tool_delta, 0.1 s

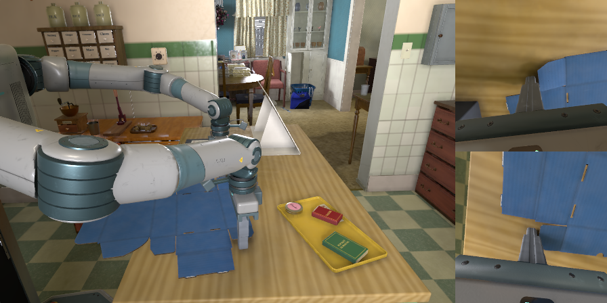R 24 506 590, 0 100 2, -15 -2 99, 0. L -36 505 972, 0 100 -2, 15 -2 -99, 0. Base. Camera 523, -1 39 92, 100 3 0

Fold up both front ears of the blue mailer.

R500500504498500500500 L500499505498500500500 B500500500
